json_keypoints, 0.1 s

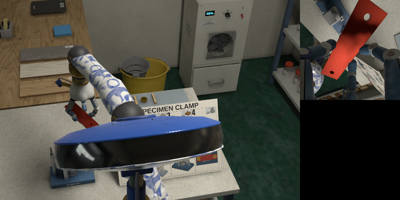R 596 -32 294, 0 1 -100, 11 -99 -1, 41, tips 0 -36 147, 19 16 144, -18 16 144. Base. Camera -523 441 1362, 63 -43 -64, -55 -83 2
{"arm": {"points": [595.9, -34.0, 413.6, 592.9, -2.0, 294.1, 599.8, -62.5, 293.2], "thumb": [0.0, -36.1, 147.2], "index": [19.3, 16.0, 143.8], "middle": [-18.1, 16.0, 144.3]}, "base": [0.0, 0.0, 0.000]}

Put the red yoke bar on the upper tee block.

{"arm": {"points": [606.2, -13.0, 394.3, 598.3, 11.4, 274.9, 614.5, -31.8, 273.9], "thumb": [0.0, -16.1, 140.4], "index": [14.3, 4.8, 140.6], "middle": [-11.8, 0.7, 139.2]}, "base": [0.1, 0.2, 0.000]}
